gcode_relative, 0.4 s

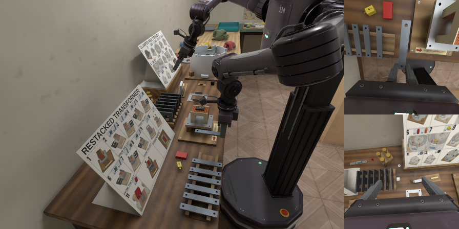R 499 -271 245, 48 -13 -87, -27 -96 0, 110. L 335 179 114, 0 0 -100, -28 -96 0, 19. Base. Camera 514 775 629, 3 -82 -57, -100 0 -6

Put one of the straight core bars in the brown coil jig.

T1 G91 G1 X0.2 Y-0.5 Z-0.3
T2 G91 G1 X-10.1 Y-69.3 Z68.9 A0.2 B0.0 C0.3 S0.4
